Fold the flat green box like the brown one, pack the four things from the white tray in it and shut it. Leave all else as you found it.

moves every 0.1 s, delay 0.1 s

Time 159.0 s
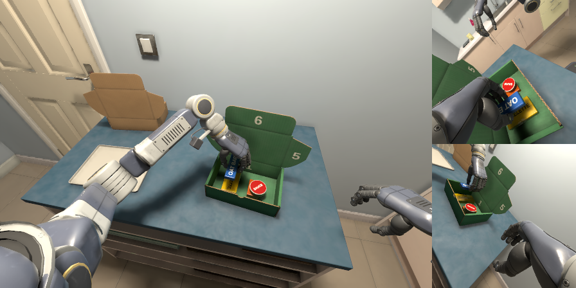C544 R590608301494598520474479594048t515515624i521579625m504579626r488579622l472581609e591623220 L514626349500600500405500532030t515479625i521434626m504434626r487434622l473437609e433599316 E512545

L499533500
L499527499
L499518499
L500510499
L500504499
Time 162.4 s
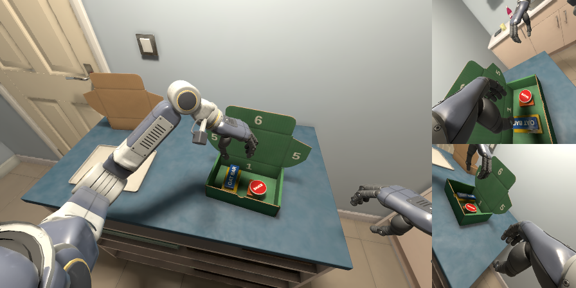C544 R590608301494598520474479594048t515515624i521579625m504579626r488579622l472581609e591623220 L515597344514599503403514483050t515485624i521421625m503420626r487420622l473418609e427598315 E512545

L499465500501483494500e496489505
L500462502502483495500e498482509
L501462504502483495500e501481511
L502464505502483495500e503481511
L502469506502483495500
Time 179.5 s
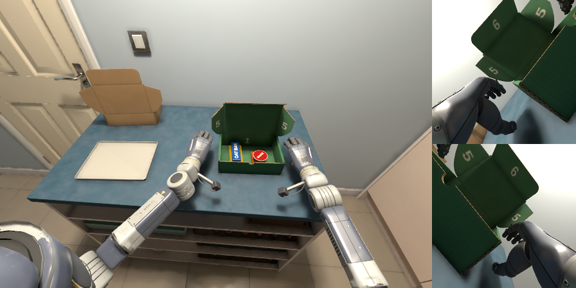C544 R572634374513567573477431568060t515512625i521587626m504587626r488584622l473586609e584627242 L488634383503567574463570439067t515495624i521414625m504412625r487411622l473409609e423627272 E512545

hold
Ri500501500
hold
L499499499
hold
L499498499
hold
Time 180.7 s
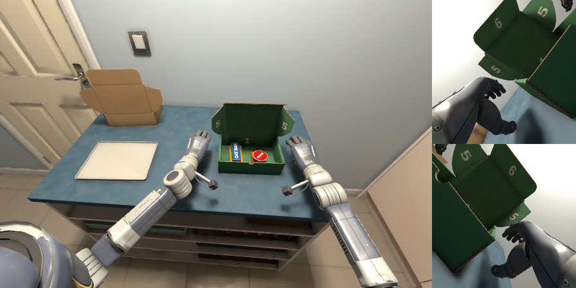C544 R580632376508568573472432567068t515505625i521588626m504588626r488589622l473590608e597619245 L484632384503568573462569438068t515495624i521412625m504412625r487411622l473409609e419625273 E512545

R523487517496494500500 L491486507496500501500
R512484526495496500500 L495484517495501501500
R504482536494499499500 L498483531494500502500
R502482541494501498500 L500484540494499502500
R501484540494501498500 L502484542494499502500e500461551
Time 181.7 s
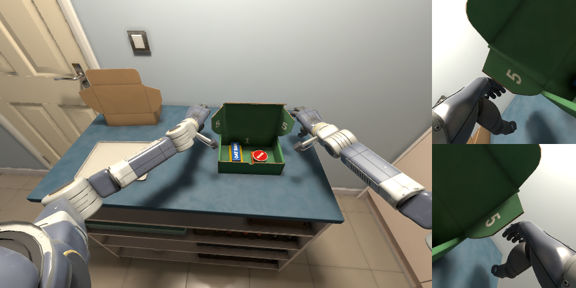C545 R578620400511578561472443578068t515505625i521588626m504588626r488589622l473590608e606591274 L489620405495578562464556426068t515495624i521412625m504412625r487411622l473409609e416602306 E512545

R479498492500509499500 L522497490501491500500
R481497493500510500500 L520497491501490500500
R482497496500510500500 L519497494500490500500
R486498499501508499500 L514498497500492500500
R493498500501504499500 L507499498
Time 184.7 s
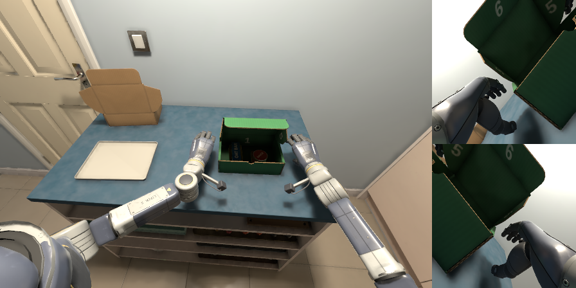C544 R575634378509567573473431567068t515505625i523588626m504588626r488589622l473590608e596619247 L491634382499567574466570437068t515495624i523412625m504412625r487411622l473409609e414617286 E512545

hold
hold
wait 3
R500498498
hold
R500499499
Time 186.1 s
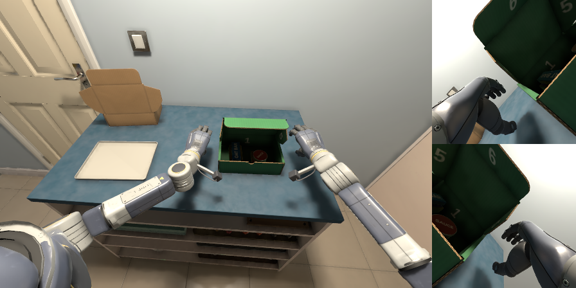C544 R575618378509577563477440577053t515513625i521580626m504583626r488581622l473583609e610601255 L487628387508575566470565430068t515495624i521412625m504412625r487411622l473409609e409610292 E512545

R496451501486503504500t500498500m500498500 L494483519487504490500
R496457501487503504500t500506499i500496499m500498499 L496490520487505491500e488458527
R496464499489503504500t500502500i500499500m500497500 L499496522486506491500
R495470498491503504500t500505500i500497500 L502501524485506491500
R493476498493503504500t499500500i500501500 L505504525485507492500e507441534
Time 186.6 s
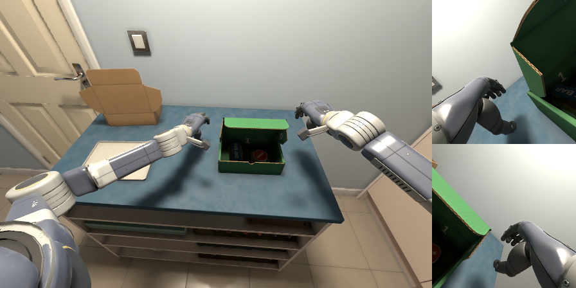C545 R573597378506590544486458589047t515516624i521577626m504578625r488579622l473581609e617575267 L487624398527587542473549417068t515495624i521412625m504412625r487411622l473409609e404587307 E512545

R493480498494502504500t500499500e498479511 L508506524485507492500e519423538
R494485498495502503500t500499500i500502500e499487506 L507504519488505493500e529424534
R496490498497502502500e497490507 L504500514493503495500e535438524
R495493497498501501500 L504503509494502497500e543449520
R495493497498501501500 L503500510495502497500e551456517
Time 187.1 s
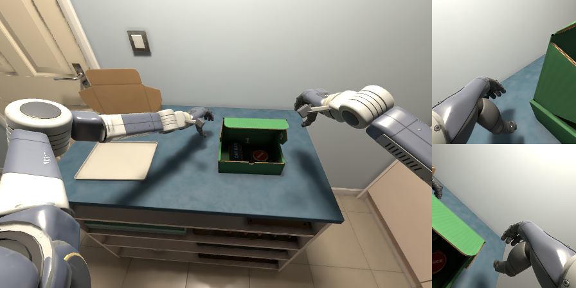C545 R570590377503593536491464593047t515516624i521578626m504578626r488579622l473581609e616567271 L491628407539590522469535412068t515495624i521412625m504412625r487411622l473409609e419552322 E512545

R496493498498501501500 L502495513497502496500e542475512
R495493499497501502500 L504498512495503497500e530496509
R489490498496502502500 L509505514492505496500e528515510
R483488498495503502500 L513508517490505495500e529528510
R478491500494503502500 L514507512491503496500e523529508
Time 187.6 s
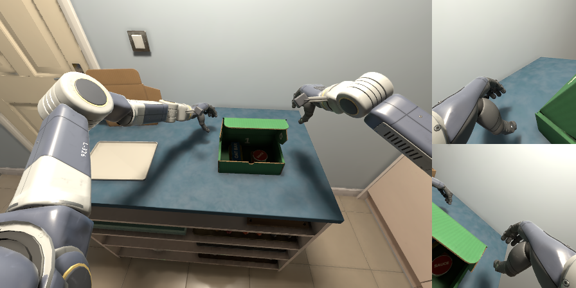C545 R563585376500596528496472596047t515516624i521578626m504578626r488579622l473581609e614562275 L496628416547588506464525410068t515495624i521412625m504412625r487411622l473409609e437551327 E512545

R472495501494504502500 L514505505495501498500e515521504
R461498501494504501500 L516503500e510514502
R451500502493504500500 L518502497e511510503
R446502503494504500500 L519503496e509509501
R447504504495504500500 L518502497e509509501
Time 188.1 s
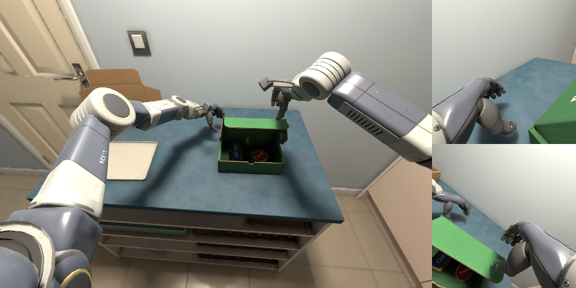C545 R542585377500598518503482598047t515516624i521578626m504578626r488579622l473581609e599556290 L505631416548588503463523410068t515495624i521412625m504412625r487411622l473409609e442557329 E512545

R456508502497503500500 L514501497e508506500
R467512500498502500500 L512501494e505505501
R480516496 L509499491e499501500
R489521492 L505498489e496500501
R494523487501499500500
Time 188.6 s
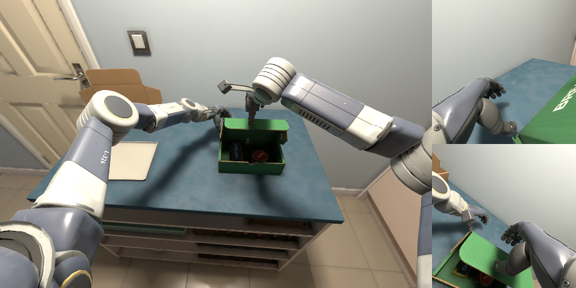C545 R526594376501599514506486599046t515517624i521578626m504578626r488579622l473581609e588557298 L511631413548588503464524410068t515495624i521412625m504412625r487411622l473409609e442557329 E512545

R498523484 L501499497
R500522482502500500500
R500525480503500500500t500498500m500499500
R500523484507500500500e510513493
R500522487511500499500
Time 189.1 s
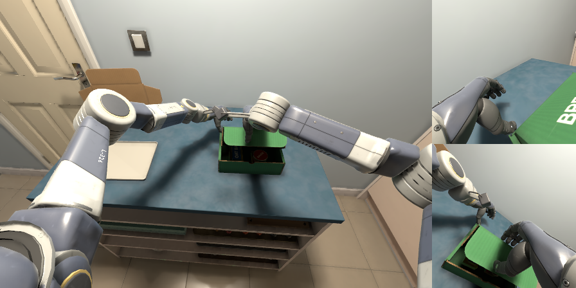C545 R525605369501598521506479598050t515513624i521578626m504578625r488579622l473581609e593564295 L511631413548587503464524410068t515495624i521412625m504412625r487411622l473409609e442557329 E512545

R500519490515500499500t500502500
R501515494517500499500t500503500
R501511496518500499500t501504500
R501508498518501499500e503518494
R500507499518501499500t501504500e499517496
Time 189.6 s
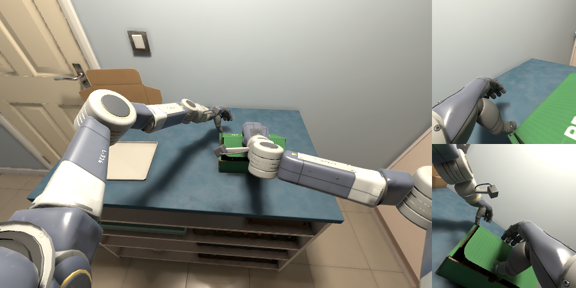C545 R525612366503587549506451587049t515515624i521578626m504578625r488579622l473581609e597575291 L511631413548587503464524410068t515495624i521412625m504412625r487411622l473409609e442557329 E512545

R500507500519500499500
R501507500519500499500
R501506501519500498500
R501506502519500498500e495517497
R501506502517500499500e493515498
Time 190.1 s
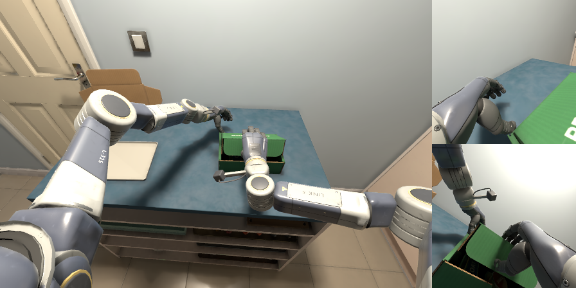C544 R525614367505565576504424565046t515518624i521578626m504578625r488579622l473581609e596585288 L511631414548588504464524410067t514494624i521412625m504412625r487411622l473409609e442557329 E512545

R500504502511500499500t501500500e495509499 Lt501501500
Rt501499500
Rt502498500 Lt502502500
hold
R501501501
R501506499501499500500t502498501
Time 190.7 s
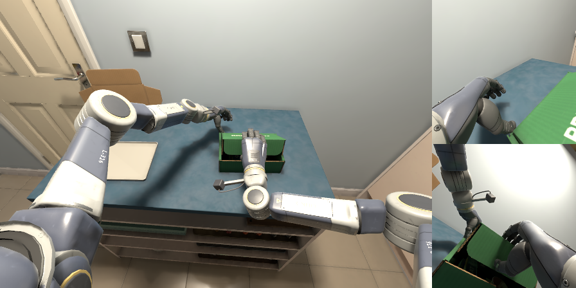C545 R525615368505558582503418557046t514517624i521578626m504578625r488579622l473581609e595588287 L511631414548587503464524410067t514494624i521412625m504412625r487411622l473409609e442557329 E512545

R501512498501498500500
R502513498500498500500t502498501 Lt502503500
R502510498498499500500t502498500
R502506497493499500500
R501503497488500500500t501498500e505490502 Lt503503500
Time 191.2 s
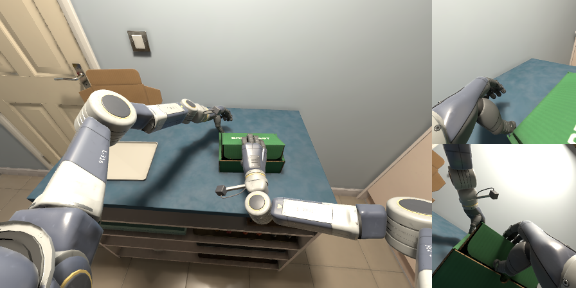C545 R525621366501563578502422563049t516515624i521578626m504579625r488579622l473581609e596589285 L511631414548588503463524410067t515495624i521412625m504412625r487411622l473409609e442557329 E512545

R501500498486501500500
R501498498485500500500
R501498498484500500500t499501500 L500499498
R500498498485500500500i500498500m500499500
R500498498491500500500m500498500e500487505 Lt502501500
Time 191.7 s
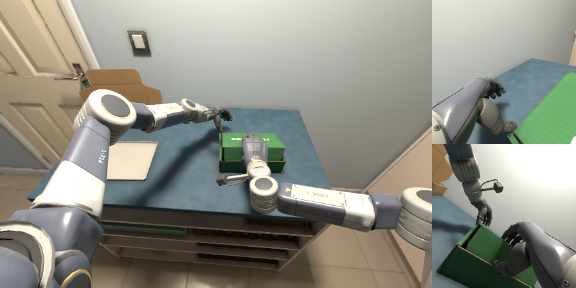C545 R525621364501580560502440580049t516515625i521579626m504579625r488579622l473581609e598582287 L511631413548587503463524410068t516495625i521412625m504412625r487411622l473409609e442557329 E512545

hold
Lt501501500
Ri500498499
R500501499499500500500 Lt500501500
R501501497492500500500
R501501496486500500500i500498500 Lt499500500
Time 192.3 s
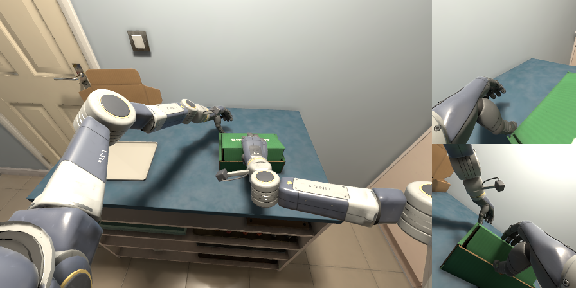C545 R525621363501585553502447585048t515515625i521578625m504579626r488579622l473581609e598579288 L511631413548587503464524410069t516496625i521412625m504412625r487411622l473409609e442557329 E512545

R501501495483500500500m499498499 Lt499499500
R500502495482500500500i500498500m499497499e499482506
R500504496482500501500e496483507
R500505497482500501500e494487507
R500508497484500500500i500500501e494492506
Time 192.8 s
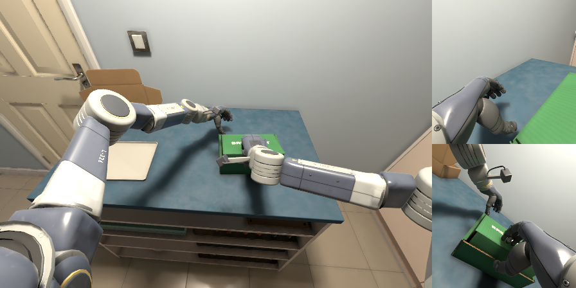C545 R526623361501597523502477597047t515515625i521577625m503579625r488579622l473581609e597570291 L511631413548587503464524410068t515495625i521412625m504412625r487411622l473409609e442557329 E512545

R500510498487500500500i500501501m501497500e496496504
R500513498491500501500i500501500e496500503
R500514498495500500500
R500510498498500500500
Rm500500501
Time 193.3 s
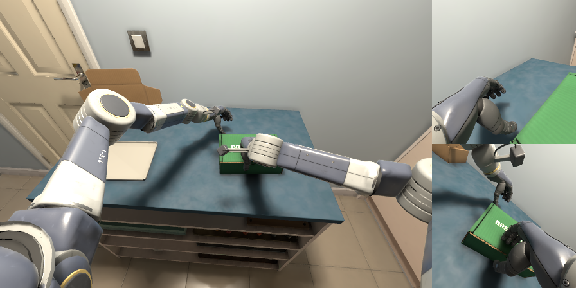C545 R525628360500600509502491600047t515515625i521578625m504576625r488579622l473581609e595570293 L511631413548587504464524410068t515495625i521412625m504412625r487411622l473409609e442557329 E512545

Rm500501501
hold
Rm500501501
Rm500502501 Le499507501
Le495510500
Rm500503501e499503500 Le494512499
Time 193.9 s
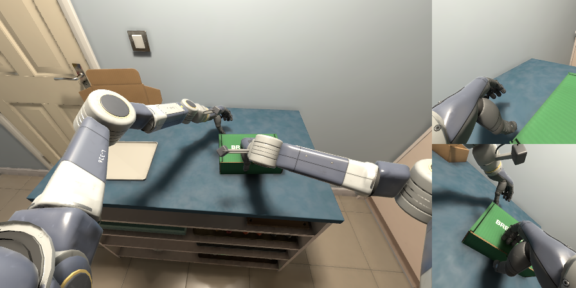C544 R525628360500600510502490600047t515515625i521578625m504576625r488579622l473581609e595570293 L511631413548587504464524410068t515495625i521412625m504412625r487411622l473409609e440559329 E512545

Ri501499500 Le495513500
Rm500503501 Le494514499
hold
Rm500504501 Le497512499
Le496516499
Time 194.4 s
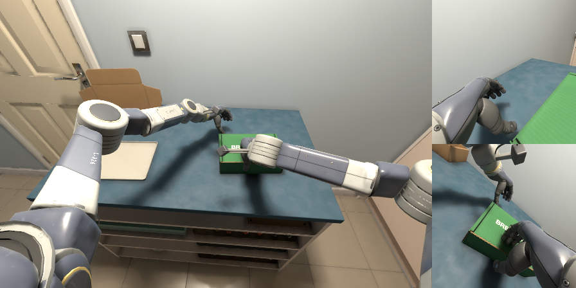C544 R525628360500600510502490600047t515515625i521579625m504577625r488579622l473581609e595570293 L511631413548588503464524410068t515495625i521412625m504412625r487411622l473409609e437564328 E512545

Rm500504501 Le496516498
Ri500498501 Le497515498
Rm500505502 Le499515499
Le498516496
Rm500503501 Le500517498
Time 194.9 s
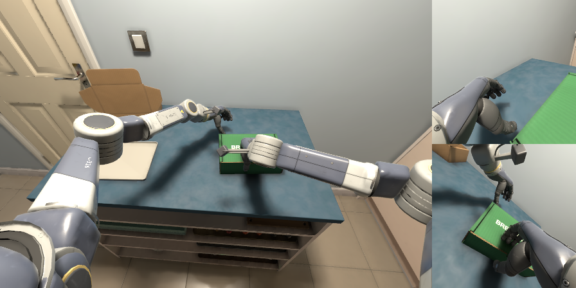C544 R525628360500600510502490599048t515515625i521578626m504579626r488579622l473581609e595571293 L511631413548587503464524410068t515495625i521412625m504412625r487411622l473409609e434572327 E512545

Le501516498
Le501518496
Ri500499499 Le502519496
Le504518496
Le505518496
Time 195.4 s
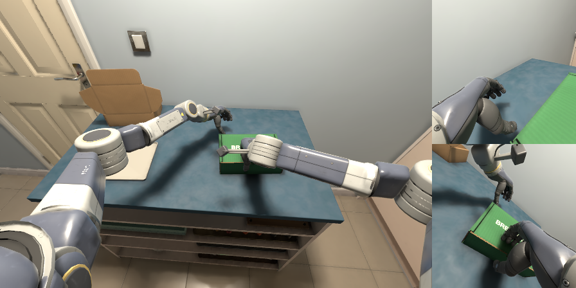C544 R525628360500600510502490599048t515515625i521578626m504579625r488579622l473581609e595571293 L511631414548587503464524410068t515495625i521412625m504412625r487411622l473409609e433581324 E512545

Rm500502501 Le506518495
Le508518495
Le509517495
Ri500501500 Le510517495
Le512516495
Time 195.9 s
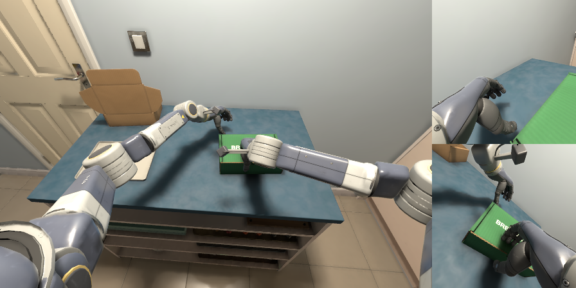C544 R525628360500600510502490599048t515515625i521577625m504579625r488579622l473581609e595571293 L511631414548587504464524410068t515495625i521412625m504412625r487411622l473409609e437591321 E512545

Rm500501501 Le513514495
Le514514495
R501502498t500498500i500503500m500504501r499503500l500503500 L499499499t500502500i500497500m500497500r500497500l500498499e515513495
R505487494502499500500t500489500i500513500m500514501r500511500l500508500 L486491502500498500500t500511500i500488500m500488500r500489500l500492496e505510495
R511468488506498500500t500482500i500518500m500523500r500517500l500514497 L469482505500495500500i500491500m500488500l499491496e499510494
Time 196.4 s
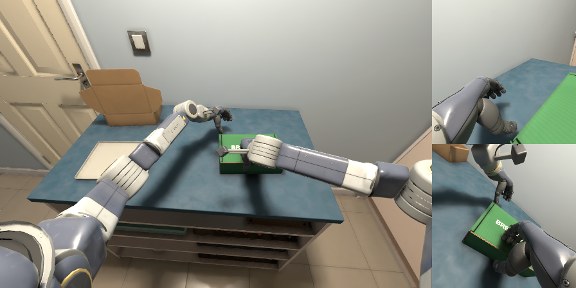C545 R526627359500599511501489599056t515512625i521582625m504584626r487583622l473585610e597570292 L509630414548587504465523409076t515499625i521407626m504408626r487407622l473407607e442598318 E512545

R517463489509498500500i500515500m500515499r500515499 L463476503500495500500i500492500r500492500l500494498e497508494
R522471492509497501500m500505499l499508497 L467475497500497500500l500497499e496505495
R529479497508495501500l500503499 L472476492e496506495
R535483500507495501500r500501500l500501500 L475478489e498508494
R541486502506494501500m500499500l500501500 L478478484e504511493
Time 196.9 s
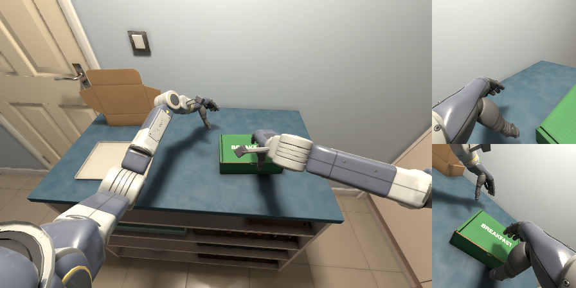C545 R538613357498597525495475597086t515497625i521597625m504598625r487597621l473597606e611564278 L493619413548587506470524408092t515506625i521399626m504400625r487399622l472400605e439603314 E512545

R546488504506492500500 L480478479e508513491
R550490506506492500500e524488459 L483480475e512514490
R551493508505492501500e518483463 L487481472e515513490
R547496509504492501500e511478473 L491485473e516511491
R541497510503493501500e505471484 L495488475e516509493
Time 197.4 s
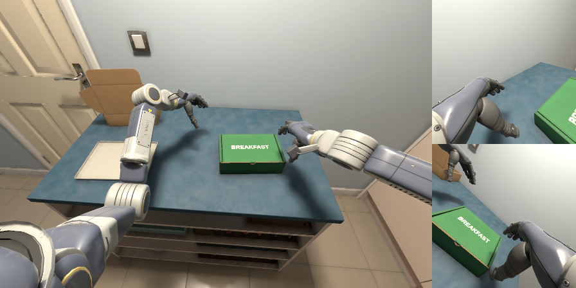C544 R566608361492594534481465592085t515497625i521597625m504597625r487598621l472598606e623556258 L482607400548587507470524408092t515506625i521399626m504400625r487399622l472400604e445611308 E512545

R534498510503494500500e499466494 L497491478e514507494
R520498506e497477499 L498494487e508503497
R506498501
hold
hold
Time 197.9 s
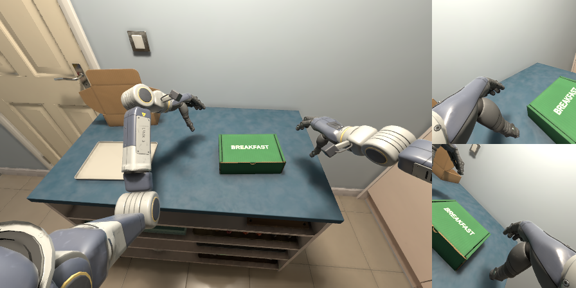C545 R575607364490593536476463589085t515497625i521597625m504597625r487598621l472598606e622547256 L481605394548587506470523408092t515506625i521399626m504400625r487399622l472400604e449614306 E512545

hold
hold
R498500499
R497500499
hold
hold
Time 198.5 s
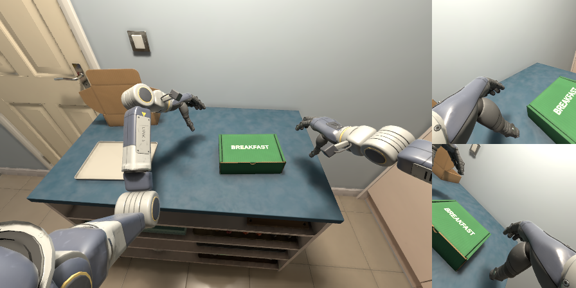C545 R575607364490593536476463590085t515497625i521597625m504597625r487598621l472598605e622547256 L481605394548587506469523408092t515506625i521399626m504400625r487399622l472400604e449613306 E512545

hold
hold
hold
hold
hold
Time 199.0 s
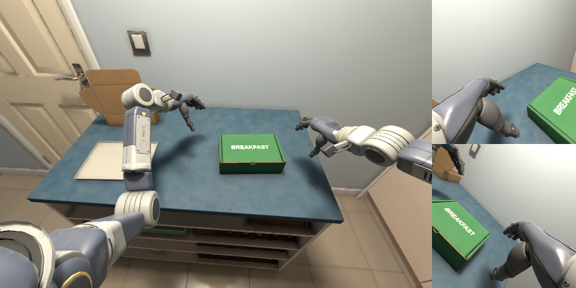C545 R575607364490593536476463590085t515497625i521597625m504597625r487598621l472598605e622547256 L481605394548587506469523408092t515506625i521399626m504400625r487399622l472400604e449613306 E512545

hold
hold
hold
hold
hold
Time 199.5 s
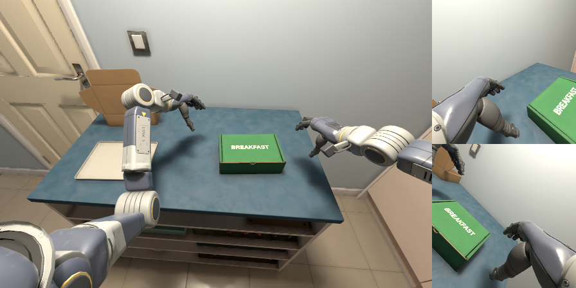C545 R575607364490593536476463590085t515497625i521597625m504597625r487598621l472598605e622547256 L481605394548587506469523408092t515506625i521399626m504400625r487399622l472400604e449613306 E512545

done
